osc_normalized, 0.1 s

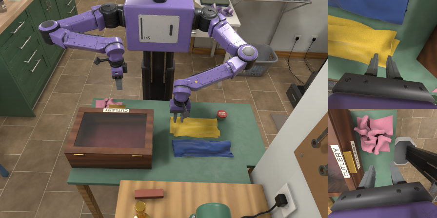R 337 -187 170, 0 0 -100, -99 -15 0, 42. L 454 111 51, 0 0 -100, 6 -100 0, 25. Base. Camera 1200 8 931, -68 2 -73, -1 100 4

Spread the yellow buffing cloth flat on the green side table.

[0.007, 0.078, -0.014, -0.001, 0.002, -0.113, 0.11, -0.013, 0.069, 0.049, 0.005, 0.010, 0.040, 0.35, 0.000, 0.000, 0.000]
